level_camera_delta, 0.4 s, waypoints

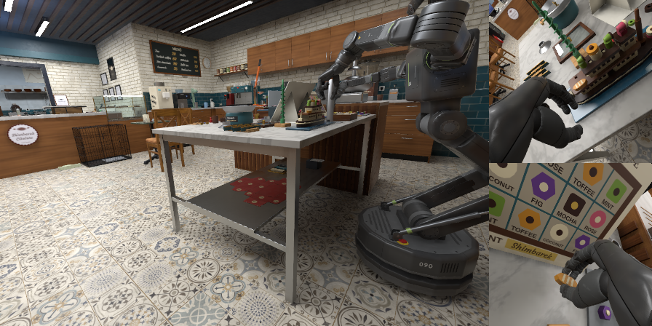R 746 76 1878, 0 100 0, -53 0 85, 12, tips 15 33 124, 24 60 126, 6 61 126, -10 41 57, -21 40 52. L 381 -17 1003, 0 100 1, 72 1 -69, 25, tips 15 -27 125, 24 -67 125, 6 -67 125, -10 -41 66, -22 -39 59. Base. Camera 934, -1 27 96, 100 4 0

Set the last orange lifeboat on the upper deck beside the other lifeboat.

R500473500500500500488t502512496i499493498m500495497r499501499l500501499 L500500500t500500500i500500500m500501500r500500500l500500500 B500500500
